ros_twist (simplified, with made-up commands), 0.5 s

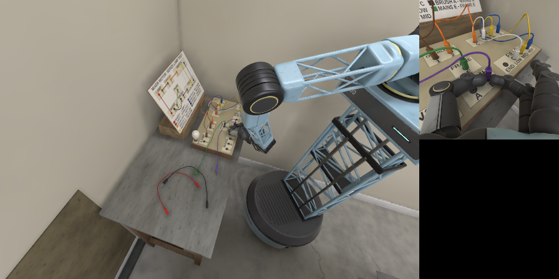R 409 -377 861, 18 -88 -45, -98 -21 3, 5, tips 0 -17 157, 30 95 176, 0 11 160, -30 95 176. Base. Camera 820 333 1732, -20 -58 -79, -96 26 6

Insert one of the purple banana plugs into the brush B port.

twist: {linear: {x: 0.004, y: -0.015, z: 0.053}, angular: {x: 0.03, y: 0.05, z: 0.00}}
gripper: {position: 0.008}
thumb: {thumb_x: 0.000, thumb_y: -0.020, thumb_z: 0.008}
index: {index_x: 0.000, index_y: 0.000, index_z: 0.000}
middle: {middle_x: 0.000, middle_y: 0.026, middle_z: 0.013}
ring: {ring_x: 0.000, ring_y: 0.000, ring_z: 0.000}
cmd_vel: {linear: {x: 0.000, y: 0.000}, angular: {z: 0.000}}
